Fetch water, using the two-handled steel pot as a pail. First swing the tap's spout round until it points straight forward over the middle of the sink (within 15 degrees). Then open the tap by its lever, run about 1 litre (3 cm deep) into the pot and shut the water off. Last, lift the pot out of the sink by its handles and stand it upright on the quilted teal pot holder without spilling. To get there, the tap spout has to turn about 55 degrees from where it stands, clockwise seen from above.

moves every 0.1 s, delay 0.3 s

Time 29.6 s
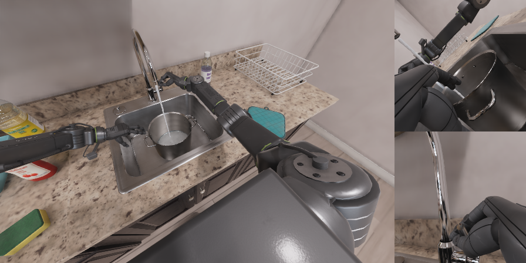C552 R452598402412544484461450577000t511539602i517541605m504541605r489554601l477540592e534586326 L431621332536591522423542452081t512508603i520413605m505411605r491467557l482467550e391549253

Lt500489500i501506499m500512500
Lt500486500i500511500m500512500
Li500512500m500512500
Lt500497500i500512500m500507500
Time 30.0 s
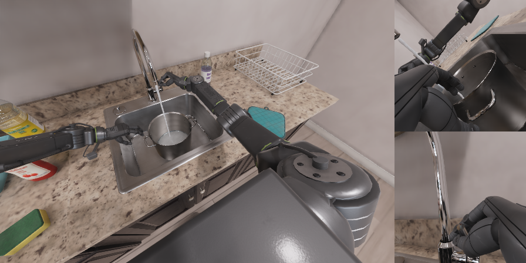C552 R452598402412544484461450577000t511538602i518539604m503541605r489554601l477540592e534586326 L432621332536591522423542452054t512492605i520425605m505426605r492467555l482467550e391549253

Lt500497500i500505500m500505500
Rm501486491 Li500506500m500503500
Lt501489497i499505499m500505498l501500499
Rt510530481 Lt500499500i500503500m501502500l501500500
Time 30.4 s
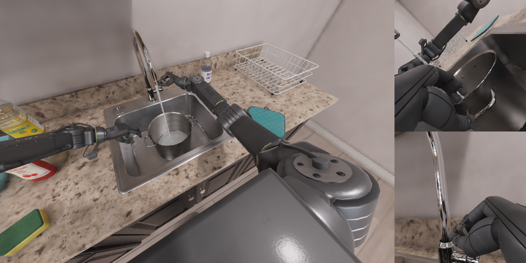C552 R452598402412544484461450577000t511538602i518540605m504541604r489554601l477540592e534586326 L432621332536591522423542452027t512479605i520438606m505440605r492467555l482467550e391549253

hold
Lm500499501
Rm501486490 Lt500502500
hold
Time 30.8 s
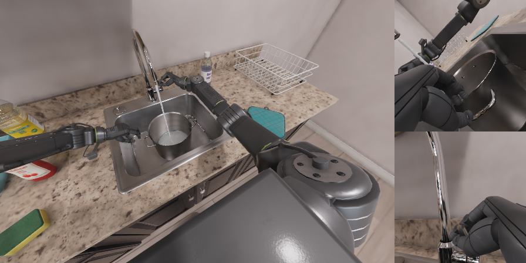C552 R452598402412544484461450577000t511539602i518540605m503541605r489554601l477540592e534586326 L432621332536591522423542452016t513473604i520445605m505445604r492467555l482467550e391549253

Rt510529481
Ri497477486
hold
L503498499
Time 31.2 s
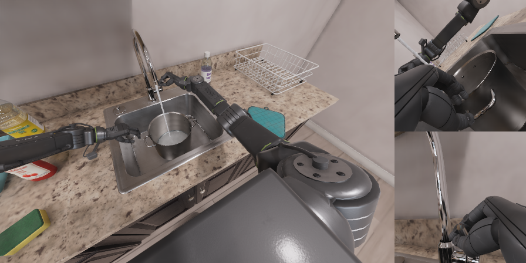C552 R452598402412544484461450577000t512539602i518540605m504541604r489554601l477540592e534586326 L432621332536591522423542452021t512477605i520444606m505444605r492467555l482467550e391549253

L505498500
L505498501
Rm501486490
hold
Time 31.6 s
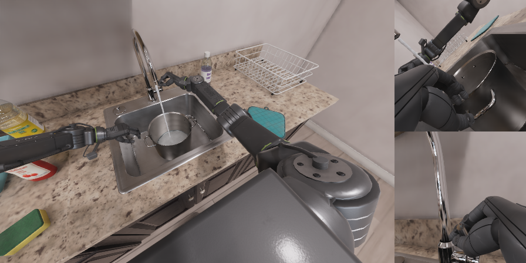C552 R452598402412544484460450577000t512538602i518540605m504541604r489554601l477540592e534586326 L432621332536591522423542452021t512477604i520444606m505444605r492467555l482467550e391549253

hold
Rm501485489 L503499499
hold
hold
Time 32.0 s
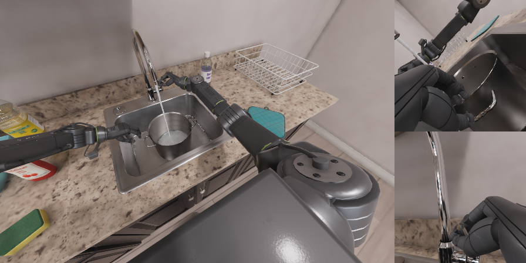C552 R452598402412544484460450577000t511539602i518540605m503541604r489554601l477540592e534586326 L432621333536591522423542452021t512477604i520444606m505444605r492467555l482467550e392549253

hold
Rr502489495
hold
hold
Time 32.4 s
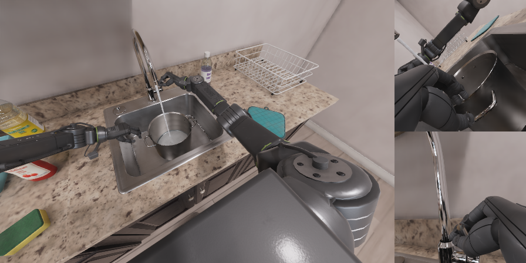C552 R452598402412544484460450577000t511538602i518540605m504541604r489554601l477540592e534586326 L432621332536591522423542452021t512477604i520444606m505444605r492467555l482467550e392549253

hold
Rr500490496
hold
hold
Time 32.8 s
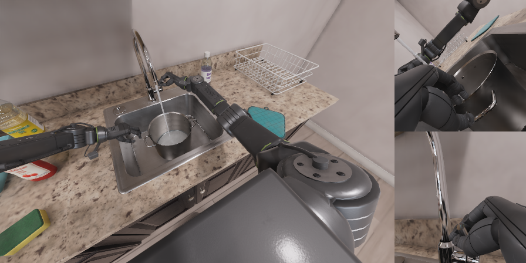C552 R452598402412544484460450577000t512539602i518540605m504541604r490554600l477540592e534586326 L432621332536591522423542452021t512477604i520444606m505444605r492467555l482467550e392549253

hold
Rm501484489
hold
hold
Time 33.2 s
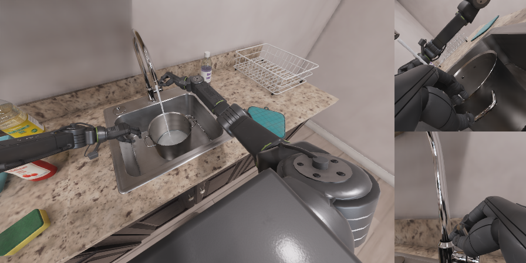C552 R452598402412544484460450577000t511539602i518540605m504541604r489554601l477540592e534586326 L432621332536591522423542452021t512477604i520444606m505444605r492467555l482467550e392549253

R507500499m501484488
hold
hold
hold
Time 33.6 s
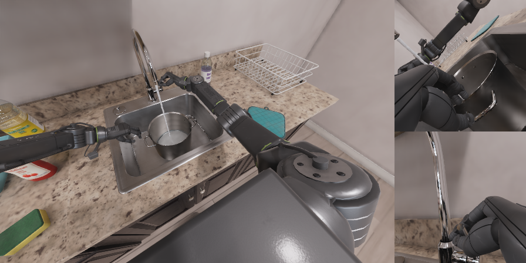C552 R452598402412544484460450577000t511539602i518540605m504541604r489554600l477540592e534586326 L432621332536591522423542452021t512477604i520444606m505444605r492467555l482467550e392549253

hold
hold
hold
hold
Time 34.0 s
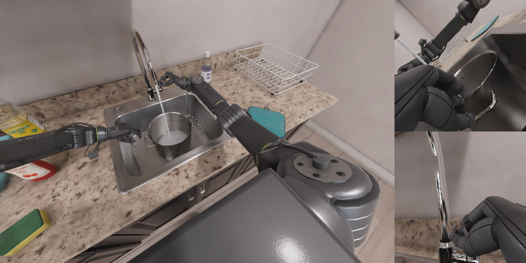C552 R452598402412544484460450577000t511539602i518540605m504541604r489554600l477540592e533586326 L432621332536591522423542452021t512477604i520444606m505444605r492467555l482467550e392549253

hold
Ri497476486
hold
Ri497476485
